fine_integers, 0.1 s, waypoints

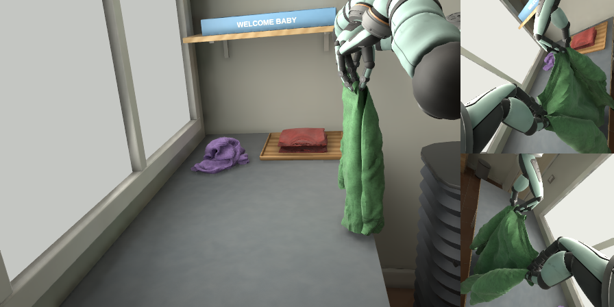R 365 -26 1136, 0 0 -100, 77 64 0, 0, tips 12 27 104, 17 37 103, 6 38 104. L 365 130 1131, 0 0 -100, -85 53 0, 0, tips 13 -26 104, 18 -38 104, 5 -39 105. Base. Camera 438 987 1290, 21 -92 -32, -98 -19 -9
36458,-2591,113631,-13283,-28438,-42,0,1233,2663,10379,1715,3652,10346,590,3797,10399,36457,13033,113104,-15224,27475,17,7,1276,-2564,10436,1826,-3802,10411,531,-3860,10544,0,0,0

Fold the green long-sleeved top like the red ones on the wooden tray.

37149,-2565,112865,-13272,-28502,-159,0,1464,4651,9658,1590,2541,9747,445,3285,10136,37172,13033,112293,-15259,27376,-163,0,1441,-4701,9708,1535,-2573,9796,388,-3222,10181,-21,9,8
